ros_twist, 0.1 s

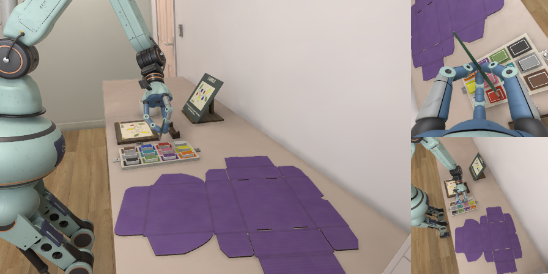R 386 -200 99, 0 -67 -75, -48 65 -59, 10, tips 0 -13 146, 10 6 145, -11 7 146. Base. Camera 237 -1127 418, 28 89 -35, 96 -30 0

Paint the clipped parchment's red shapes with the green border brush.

twist: {linear: {x: -0.049, y: 0.203, z: 0.024}, angular: {x: 0.00, y: 0.00, z: 0.00}}
gripper: {position: 0.000}
thumb: {thumb_x: 0.000, thumb_y: 0.000, thumb_z: 0.000}
index: {index_x: 0.000, index_y: 0.000, index_z: 0.000}
middle: {middle_x: 0.000, middle_y: 0.000, middle_z: 0.000}
cmd_vel: {linear: {x: 0.000, y: 0.000}, angular: {z: 0.00}}
